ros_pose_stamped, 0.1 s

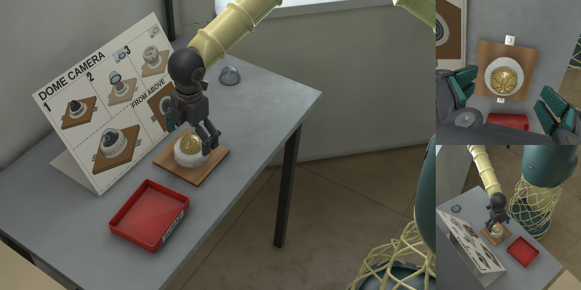R 728 201 83, 0 0 -100, -98 19 0, 112. Camera 191 935 1017, 37 -58 -73, -85 -52 -1
pose: {position: {x: 0.7277, y: 0.2012, z: 0.0827}, orientation: {x: 0.636, y: -0.772, z: -0.001, w: 0.002}}
gripper: {position: 0.1119}

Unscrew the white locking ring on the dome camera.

pose: {position: {x: 0.7291, y: 0.1998, z: 0.0799}, orientation: {x: 0.622, y: -0.783, z: -0.001, w: 0.002}}
